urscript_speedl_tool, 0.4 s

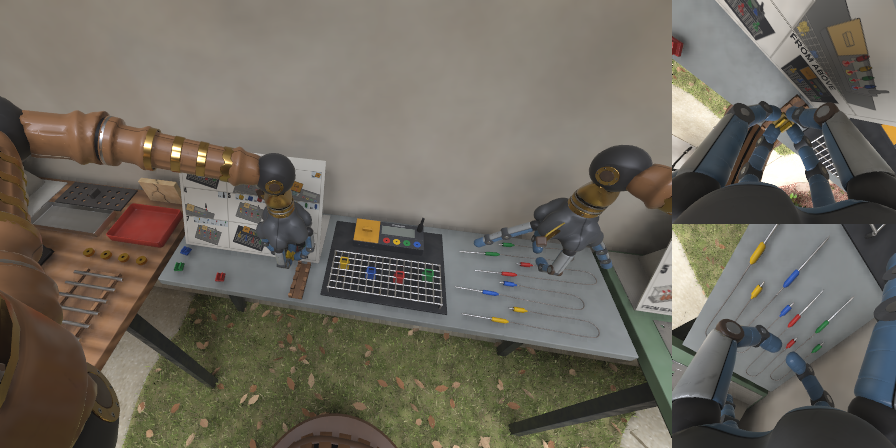R 500 632 419, 0 100 0, 21 0 98, 16, tips 0 -18 163, 146 0 158, 0 18 163, -146 0 158. L -124 677 459, -1 100 0, 14 0 99, 18, tips 0 18 179, 19 0 179, 0 -20 179, -19 0 178. Base. Camera 766, 0 77 64, 100 0 0

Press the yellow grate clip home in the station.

speedl(in_tool([-0.001, 0.000, 0.000, 0.00, 0.00, 0.00]), a=5) # right
rq_move(235) # right
set_thumb([0.000, 0.000, 0.000]) # right
set_index([0.000, 0.000, 0.000]) # right
set_middle([0.000, 0.000, 0.000]) # right
set_ring([0.000, 0.000, 0.000]) # right
speedl(in_tool([-0.250, 0.043, 0.020, 0.00, 0.01, 0.04]), a=5) # left
rq_move(251) # left
set_thumb([0.000, 0.009, 0.003]) # left
set_index([0.012, 0.000, 0.007]) # left
set_middle([-0.002, -0.010, 0.007]) # left
set_ring([-0.009, -0.001, 0.006]) # left
set_base([0.000, 0.000, 0.000])
